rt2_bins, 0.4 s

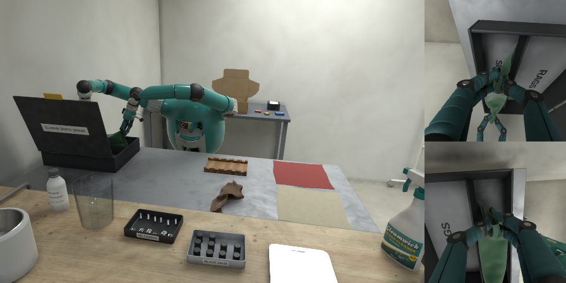R 408 -524 119, 0 -7 -100, -100 -1 0, 0, tips 0 -10 145, 12 3 147, -12 3 146. L 410 -304 118, 0 -38 -93, 100 1 0, 0, tips 0 11 145, 12 -1 147, -12 -3 145. Base. Camera 1723 395 621, -92 -15 -36, -17 99 3

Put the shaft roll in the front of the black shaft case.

0 123 128 121 128 128 128 255 128 128 128 128 128 128 128 128 128 124 128 121 128 128 128 255 128 128 128 128 128 128 128 128 128 128 128 128
